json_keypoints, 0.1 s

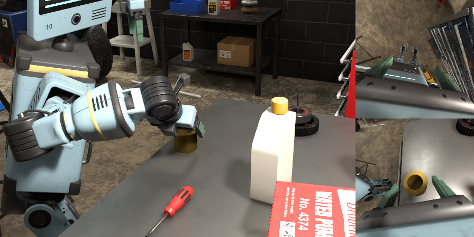R 302 -533 55, 42 56 -71, 80 -60 -1, 86. L 296 -43 188, 0 0 -100, 0 -100 0, 110. Camera -9 -1593 590, 25 88 -41, 96 -29 -4
{"right": {"points": [251.6, -600.7, 140.5, 259.3, -501.3, 55.2, 344.2, -565.5, 54.5]}, "left": {"points": [296.1, -43.1, 308.2, 296.2, -108.2, 188.3, 296.1, 21.8, 188.1]}}

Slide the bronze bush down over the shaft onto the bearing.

{"right": {"points": [256.0, -595.1, 121.6, 265.0, -496.7, 36.1, 347.5, -559.1, 35.6]}}
